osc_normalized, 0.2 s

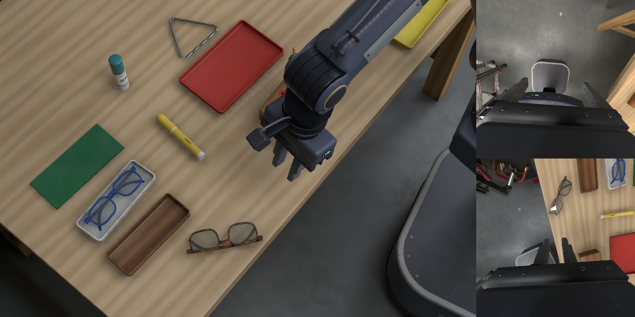R 394 -452 183, 18 -6 -98, -34 -94 0, 24. L 376 -39 241, 0 0 -100, 0 -100 0, 110. Camera 877 -260 1309, -37 -21 -90, -47 88 -2

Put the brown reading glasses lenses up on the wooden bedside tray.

[0.214, -0.102, -0.148, -0.046, -0.102, -0.183, 0.56, 0.000, 0.000, 0.000, 0.000, 0.000, 0.000, -1.00]
